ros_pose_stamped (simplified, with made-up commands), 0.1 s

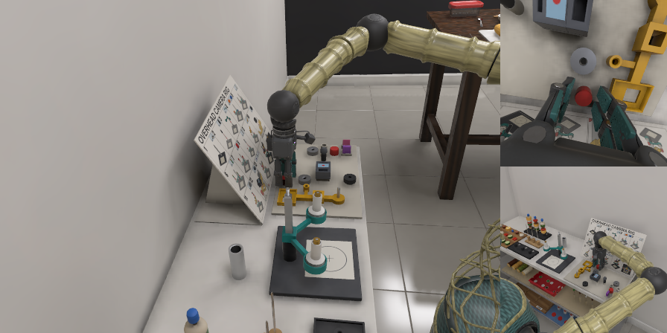R 802 -45 813, 0 0 -100, 14 99 0, 42. Camera 706 971 1529, 16 -82 -55, -99 -14 -8
pose: {position: {x: 0.8019, y: -0.0448, z: 0.8134}, orientation: {x: 0.072, y: 0.997, z: 0.001, w: 0.001}}
gripper: {position: 0.0421}

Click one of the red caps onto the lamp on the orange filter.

pose: {position: {x: 0.8014, y: -0.0443, z: 0.8141}, orientation: {x: 0.072, y: 0.997, z: 0.002, w: 0.002}}
gripper: {position: 0.0150}
